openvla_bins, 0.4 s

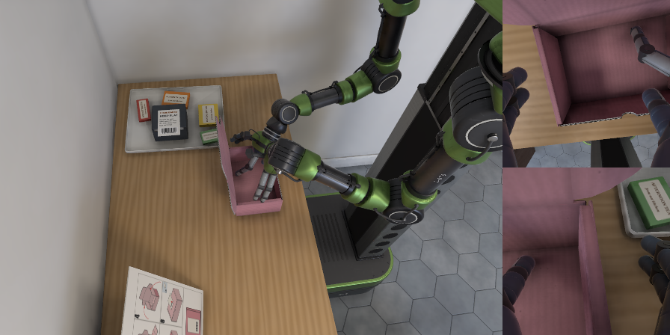R -49 -40 1309, -73 35 59, -10 -91 41, 111, tips 0 -65 146, 12 63 146, -12 63 147. L 33 35 1150, -28 54 80, 12 -80 58, 121, tips 0 70 145, 12 -68 146, -12 -68 146. Base. Camera 1123, 4 -53 -85

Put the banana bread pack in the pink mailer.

145 106 99 128 129 127 224 128 128 128 128 128 128 128 128 128 127 128 123 131 127 129 243 128 128 128 128 128 128 128 128 128 128 128 128
